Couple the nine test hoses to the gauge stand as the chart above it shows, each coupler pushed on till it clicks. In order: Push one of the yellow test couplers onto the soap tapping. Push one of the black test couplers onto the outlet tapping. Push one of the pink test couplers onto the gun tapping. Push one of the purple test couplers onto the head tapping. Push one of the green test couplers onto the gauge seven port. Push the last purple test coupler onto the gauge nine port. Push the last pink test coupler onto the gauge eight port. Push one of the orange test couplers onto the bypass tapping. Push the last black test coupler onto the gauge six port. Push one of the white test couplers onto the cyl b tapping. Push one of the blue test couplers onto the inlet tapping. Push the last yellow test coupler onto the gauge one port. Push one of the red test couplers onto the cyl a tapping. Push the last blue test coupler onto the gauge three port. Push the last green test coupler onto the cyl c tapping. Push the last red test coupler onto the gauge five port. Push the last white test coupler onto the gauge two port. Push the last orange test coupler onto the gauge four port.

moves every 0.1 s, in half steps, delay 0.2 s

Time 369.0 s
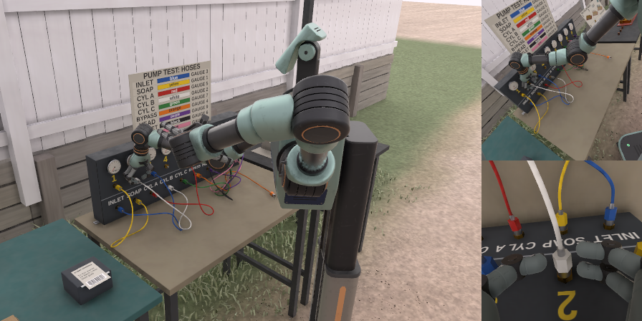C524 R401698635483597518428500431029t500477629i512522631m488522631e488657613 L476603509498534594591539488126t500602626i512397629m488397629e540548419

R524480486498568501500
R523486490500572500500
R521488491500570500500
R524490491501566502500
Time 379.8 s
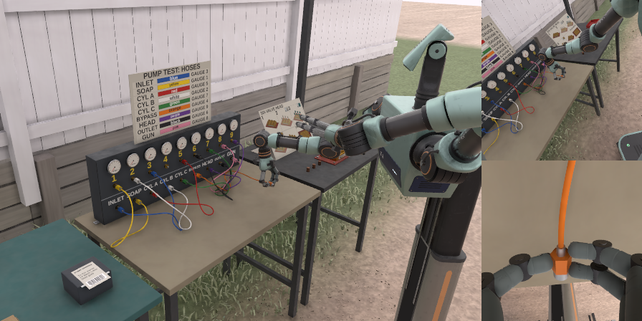C524 R545725683523597491561494579014t500483629i512514630m488513630e606661660 L573603532498534594591540488126t500602626i512397629m488397629e636548442

R487470490500432500500
R487468490500432500500
R487470490497432500500
R487472490497430500500
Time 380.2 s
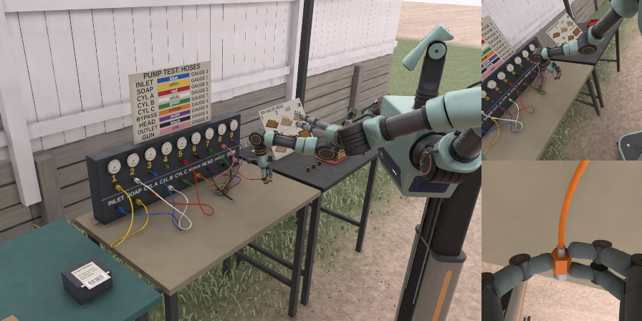C524 R541718682525597502514494599014t500483629i512514630m488513630e603662656 L573603532498534594591540488126t500602626i512397629m488397629e637548442

R487472493499430498500
R488474492499430498500
R487474490499432498500
R488472492499434498500
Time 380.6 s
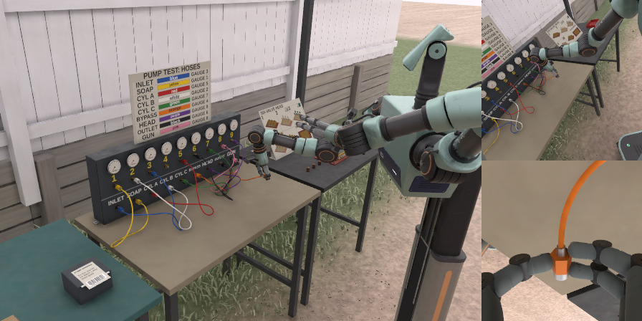C524 R538713680522597513463496593014t500483629i512514630m488513630e602663654 L573603532498534594591540488126t500602626i512397629m488397629e637548442

R488472492499432498500
R487472490499430498500
R487470490499432498500
R484468490499430498500
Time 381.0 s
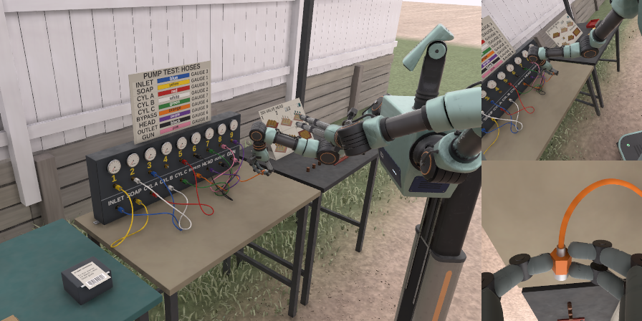C524 R535707678514597521423497564013t500483629i512514630m488513630e603665652 L573603532498534594591540488126t500602626i512397629m488397629e637548442

R484470490499430498500t500511495i500490496m500491496
R484468490499432498500t500511495i500491496m500490495
R484464490500434500500t500512494i500490495m500488494
R483462488500438500500t500514492i500489494m500487493
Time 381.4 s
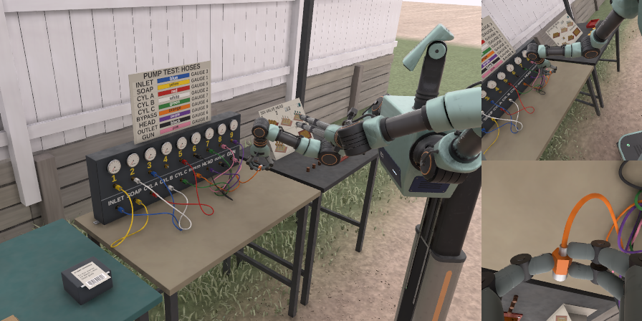C524 R531701676503597525402499518012t500484629i512512630m488513631e605666652 L573603532498534594591540488126t500602626i512397629m488397629e636548442

R483462488499444498500
R484466490499456498500t500513492i500489495m500488494
R488472492500470500500t500511494i500491496m500490495
R493484495500486500500
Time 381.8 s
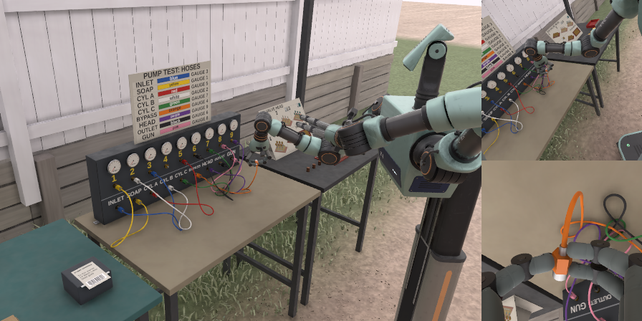C524 R526693674493597524403499474011t500485629i512512630m488513631e605666653 L573603532498534594591540488126t500602626i512397629m488397629e636548442

hold
R503498500500500500500
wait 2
B505501500
B514503500
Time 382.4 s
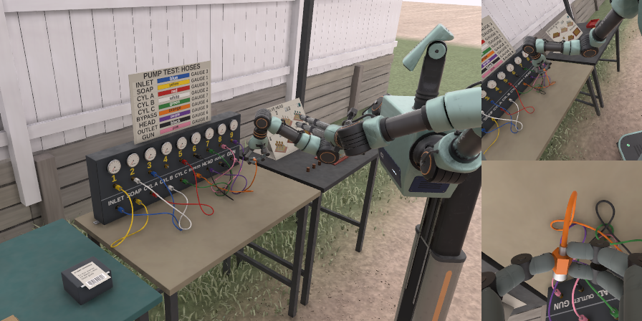C524 R525691673491597523406499465011t500485630i512512631m488513631e604665653 L573603532498534594591540488126t500602626i512397629m488397629e636548442

B525504500
B534506500
B543508500
B551509499
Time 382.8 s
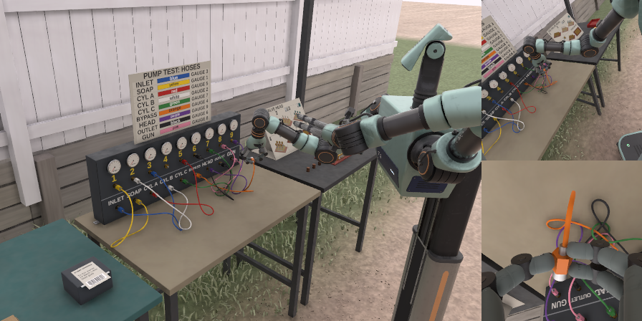C524 R521690672490597523406499465011t500485630i512512631m488513631e598665652 L569603531498534594591540488126t500602626i512397629m488397629e631548441

B556510499
B559511500
B560511500
B562511500
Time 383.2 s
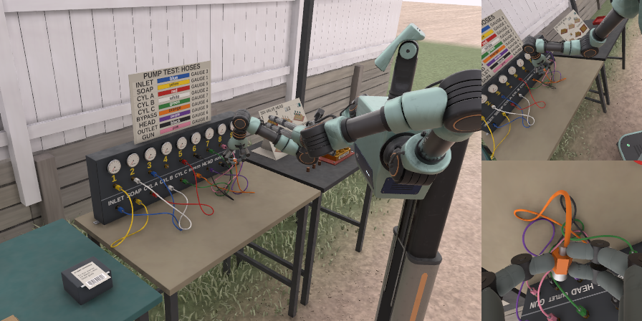C524 R496691669491597523406499465011t500485630i512512631m488513631e571665648 L543603527498534594591539488126t500602626i512397629m488397629e604548437

B560511500
B558511500
B552509499
B545508499
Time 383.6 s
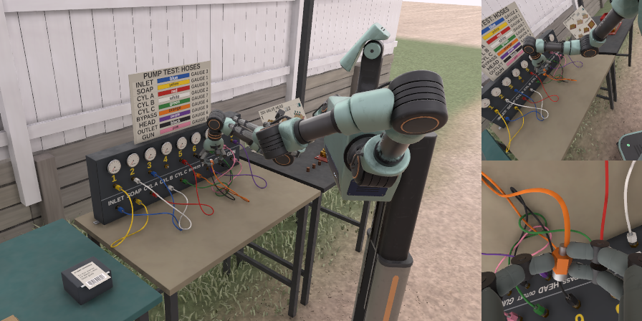C524 R473691665491597523406499465011t500485630i512512631m488513631e551665645 L520603524498534594591540488126t500602626i512397629m488397629e584548433

B539507500
B530506500
B521504500
B510501500
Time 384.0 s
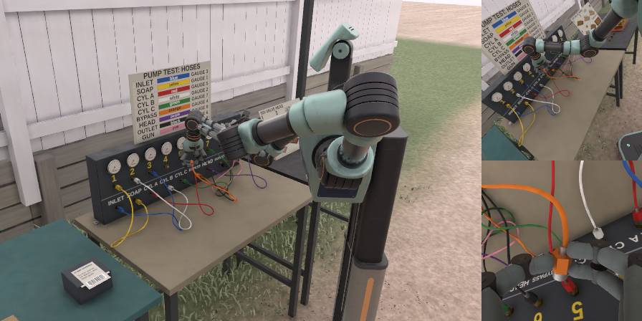C524 R452691662491597523406500465011t500485630i512512631m488513631e532665642 L500603520498534594591539487126t500602626i512397629m488397629e564549429

hold
hold
hold
hold
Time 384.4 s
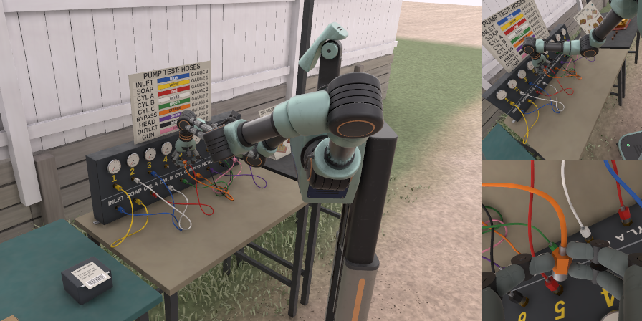C524 R446691661491597523406500465011t500485630i512512631m488513631e526665641 L494603519498534594591539487126t500602626i512397629m488397629e559549429

hold
hold
hold
hold
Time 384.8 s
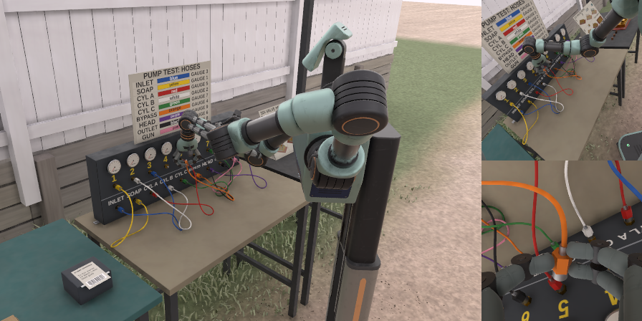C524 R447691661491597523406499465011t500485630i512512631m488513631e526665641 L495603520498534594591540488126t500602626i512397629m488397629e558548429

hold
hold
hold
R492512496500488500500
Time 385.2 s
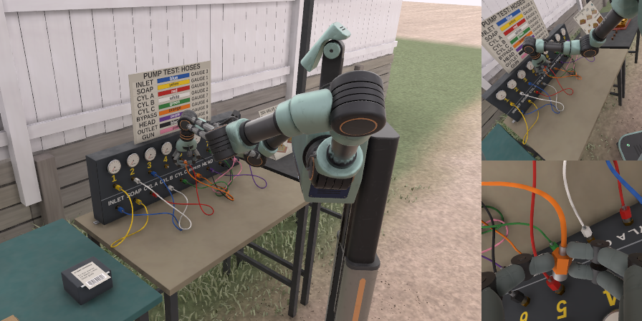C524 R447691661491597523406499465011t500485630i512512631m488513631e526665641 L495603520498534594591540487126t500602626i512397629m488397629e558548429

R485524494500476500500
R481534495500460500500
R476534501500446500500
R469530512501442502500
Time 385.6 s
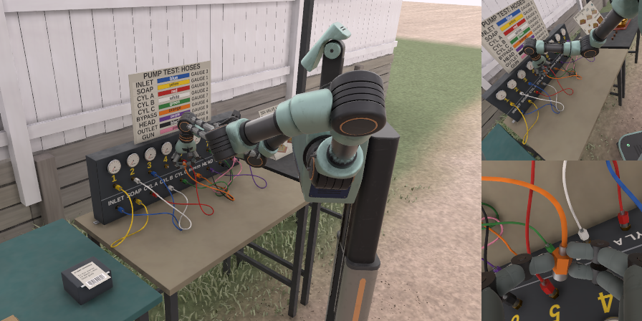C524 R445694660489597522409500458011t500485630i512512631m488513631e526665640 L495603520498534594591539488126t500602626i512397629m488397629e558548429

R463524521501446502500i500490495m500489494
R464514526500466500500t500513492i500489494m500488493
R470506524500486500500t500514491i500488494m500487493
R484502512
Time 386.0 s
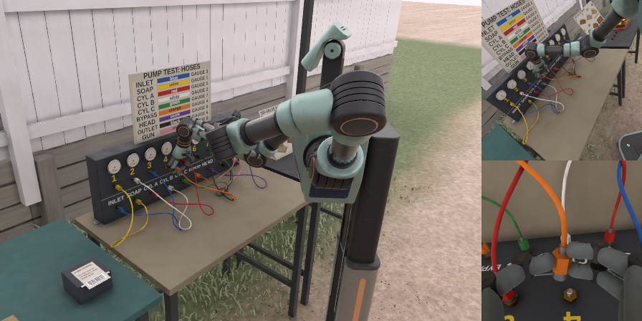C524 R438701662481597517433500426011t500485630i512512631m488513631e525664640 L495603520498534594591540487126t500602626i512397629m488397629e558548429

Rt500513493i500490495m500488494
R503496500t500510494i500492496m500490495
hold
R501498502500498500500
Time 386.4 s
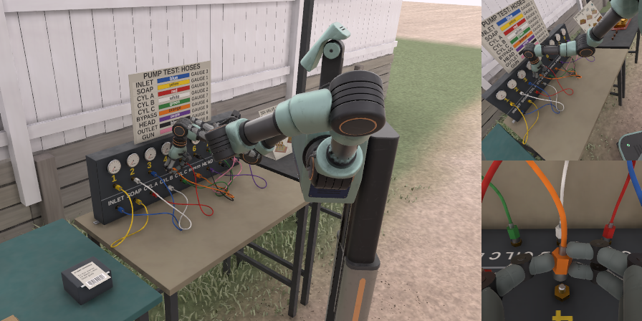C524 R434702666481597516438500422011t500485630i512512631m488513631e522662640 L494603520498534594591539487126t500602626i512397629m488397629e558548429

R495496507496492495500
R489494512494486492500
R486494514494486492500
R486496511496490495500
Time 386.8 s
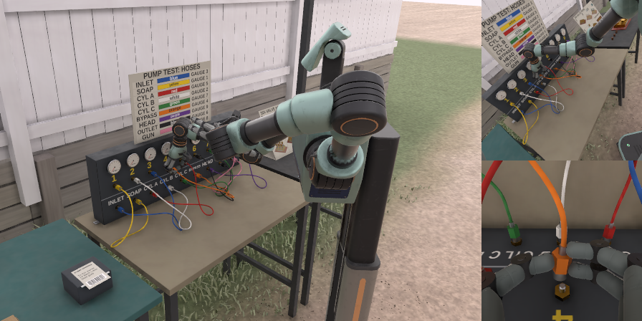C524 R434702666482597514440500420011t500485630i512512631m488513631e520661640 L495603520498534594591540487126t500602626i512397629m488397629e558548429

R489494509
R492496509
R492496509500500500500
R490496510
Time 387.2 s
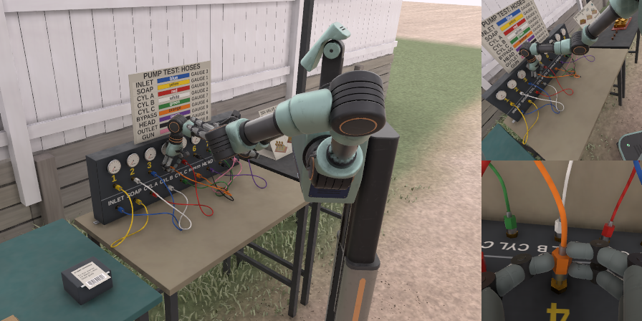C524 R430701669485598510446500416011t500485630i512512631m488513631e515655640 L494603520498534594591539487126t500602626i512397629m488397629e558548429

R489496512t500511493i500491495m500489494
R486496514t500513493i500490495m500488494
R484496515t500513492i500489494m500488493
R482496516
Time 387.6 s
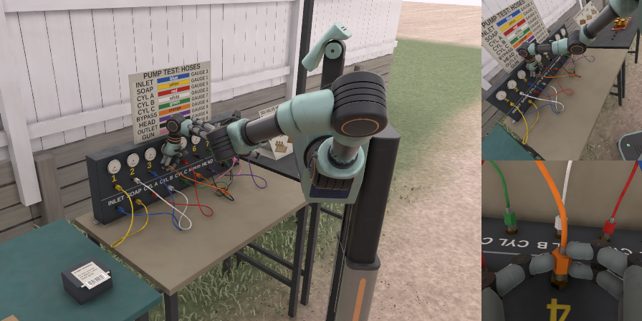C524 R429701670485598509446500416011t500485630i512512631m488513631e512653640 L495603519498534594591540488126t500602626i512397629m488397629e558548429

hold
hold
R495496509
R498496504
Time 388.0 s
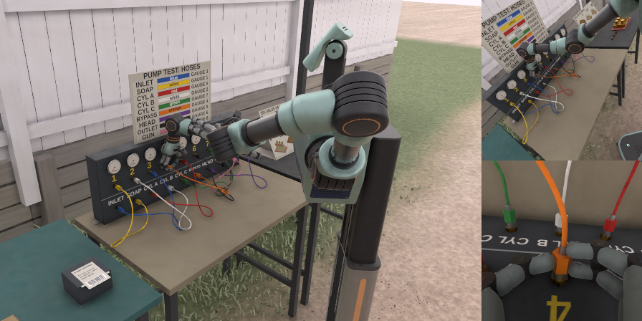C524 R428701671486599509446500416011t500485630i512512631m488513631e510650639 L496603519498534594591540488126t500602626i512397629m488397629e558548429

R504498499
R508498497
R508498497
Rt500510494i500492496m500490495
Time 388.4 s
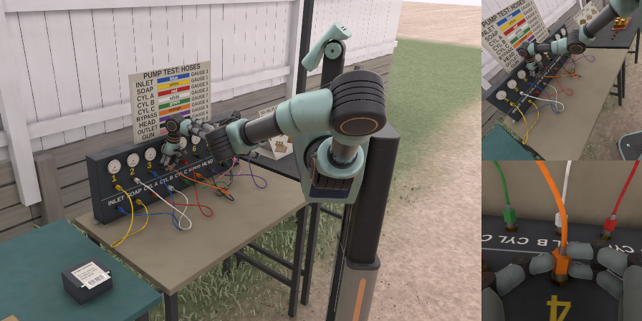C524 R428701671485598510446500416011t500485630i512512631m488513631e512652640 L494603519498534594591539488126t500602626i512397629m488397629e558548429

R508496497t500511494i500491496
Rt500512493i500490495m500489494
Rt500513492i500489494m500488493
R504496499
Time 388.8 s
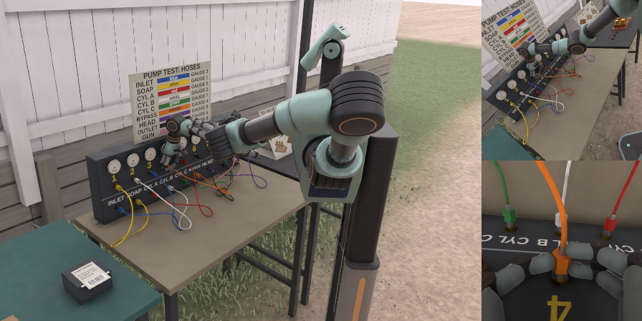C524 R428701671485598510446500416011t500485630i512512631m488513632e513653640 L494603520498534594591540487126t500602626i512397629m488397629e558548429

hold
hold
hold
hold
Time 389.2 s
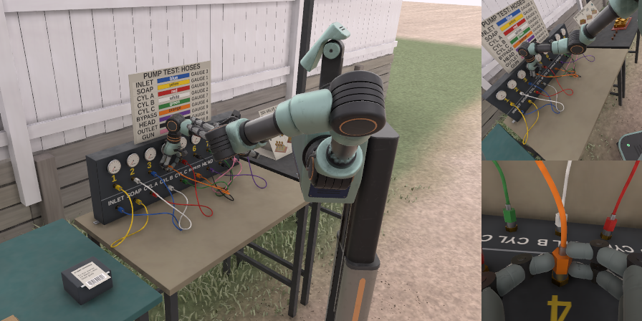C524 R428701671485598510446500416011t500485630i512512631m488513632e513653640 L495603520498534594591540487126t500602626i512397629m488397629e558548429

Rt500509494i500493496m500491495
Rt500501497i500502498m500500497
Rt500494501i500509500m500507499
Rt500492501i500510500m500509499
Rt500492501i500509501m500508500
R502498499t500496500i500504500m500504500
Rm500501500
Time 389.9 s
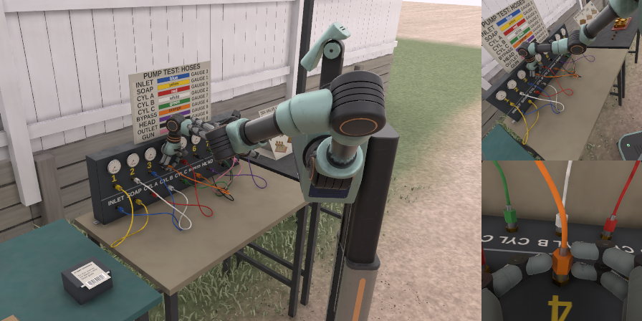C524 R429701671485598510446500416021t500480630i512518631m488518630e513653640 L495603520498534594591540487126t500602626i512397629m488397629e558548429

hold
hold
Rt500501500
hold
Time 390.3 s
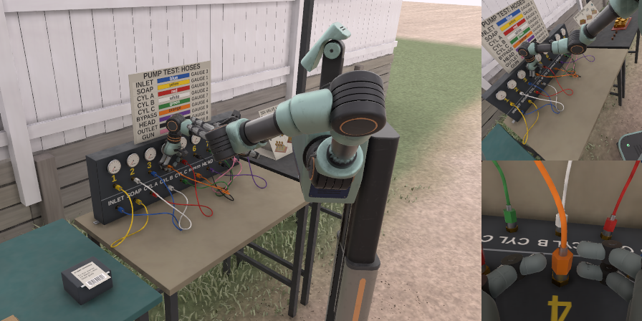C524 R428701671485598510446500416029t500476630i512522631m488522630e513653640 L495603520498534594591539487126t500602626i512397629m488397629e558548429

hold
R514488489
R527474476
R536458456500496503500
R539448436498492507500
R536460413494486512500
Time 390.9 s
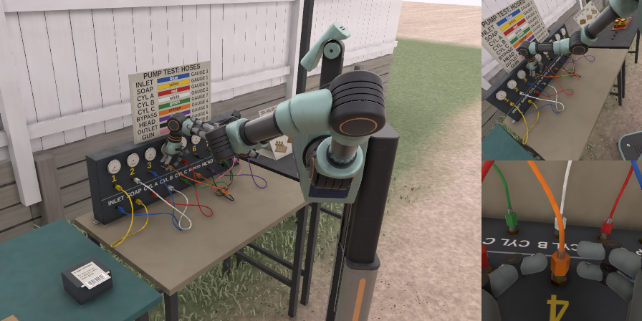C524 R432698667484598510446500416028t500477630i512522631m488522630e518657641 L494603520498534594591539487126t500602626i512397629m488397629e558548429

R531482394490482516500
R528504384488476520500
R523518385486474524500
R523528387481472525500
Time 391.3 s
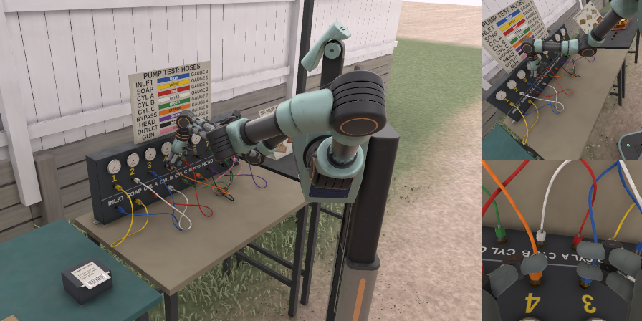C524 R438691651475597505454493411028t500477630i512522631m488522630e525664641 L495603520498534594591540487126t500602626i512397629m488397629e558548429

R525534390480472523500
R524536392479472522500
R524536392479474522500
R524536389478476520500
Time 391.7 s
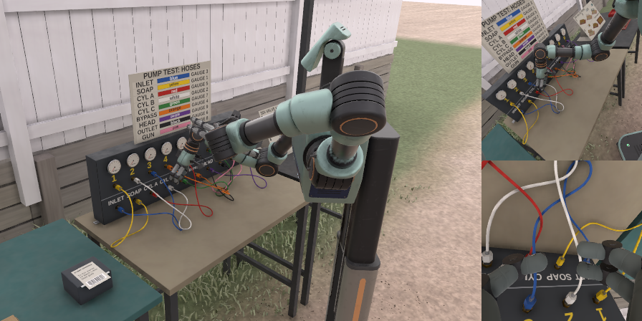C524 R442697626459591488475476406028t500477630i512522631m488522630e539675636 L495603520498534594591539487126t500602626i512397629m488397629e558548429

R522536393480480516500
R522534399483482514500
R520530410486486511500
R516522434489492506500
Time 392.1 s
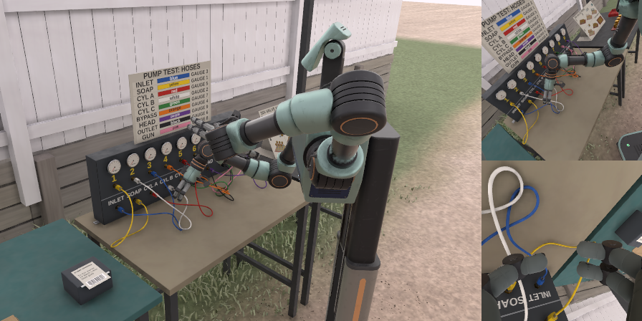C524 R446704602451581467496460408028t500477630i512522631m488522630e550683624 L495603520498534594591540487126t500602626i512397629m488397629e558548429

R511514456494496502500
R507506479
hold
hold
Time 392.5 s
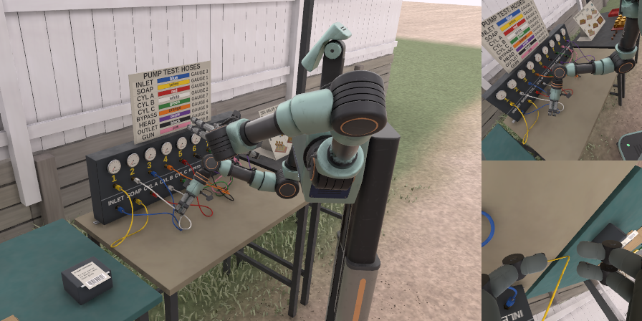C524 R449710587450576458504454411028t500477630i512522631m488522630e555686612 L495603519498534594591540488126t500602626i512397629m488397629e558548429

hold
hold
R501498502
R500498503
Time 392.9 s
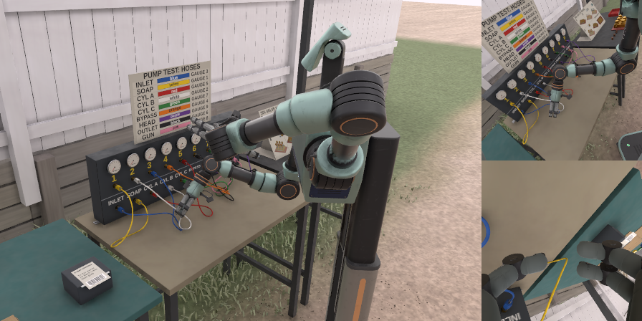C524 R449710586450575458505454412028t500477630i512522631m488522630e556686611 L495603520498534594591540487126t500602626i512397629m488397629e558548429

hold
hold
hold
hold
hold
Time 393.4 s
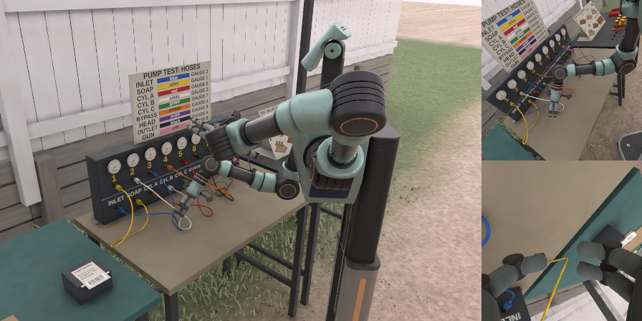C524 R449710586450575458505454412028t500477630i512522631m488522630e555686612 L495603519498534594591540488126t500602626i512397629m488397629e558548429

hold
hold
hold
hold
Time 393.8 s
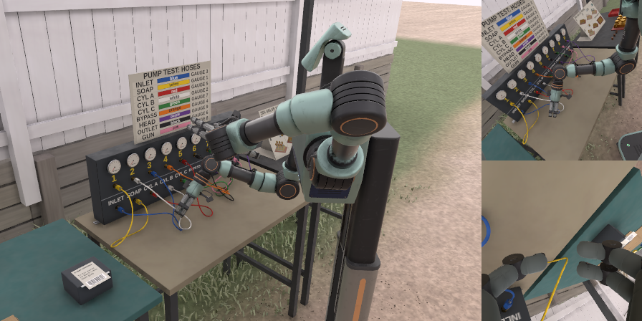C524 R449710586450575458505454412028t500477630i512522631m488522630e555686612 L495603519498534594591540488126t500602626i512397629m488397629e558548429

hold
hold
hold
hold
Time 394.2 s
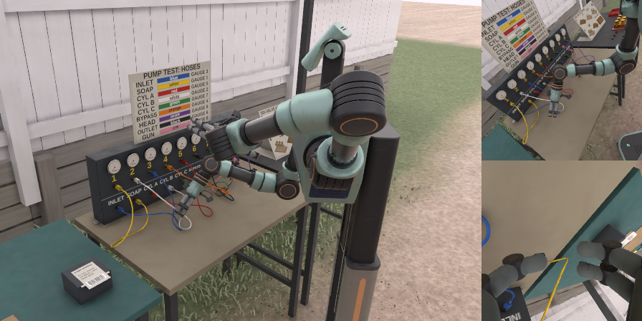C524 R449710586450575458505454412028t500477630i512522631m488522630e555686612 L495603519498534594591540488126t500602626i512397629m488397629e558548429

done
